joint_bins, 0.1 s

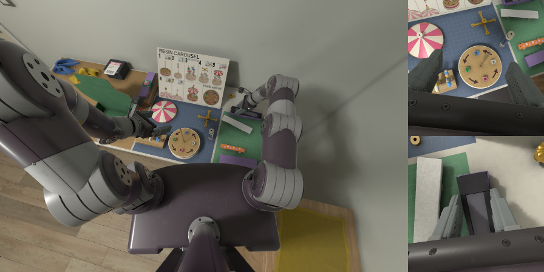R joints 15 88 -6 65 43 41 55, 571 -227 44, 13 42 -90, 96 -27 1, 42. L joints 28 -8 33 142 101 39 15, 331 174 322, 54 -42 -73, -64 -76 -3, 94. Torso joints 855. Base. Camera 4 -2 888, 42 -1 -91, -2 -100 0

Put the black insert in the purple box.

128 129 128 127 128 128 128 109 128 128 128 128 128 128 128 255 128 128 128 128
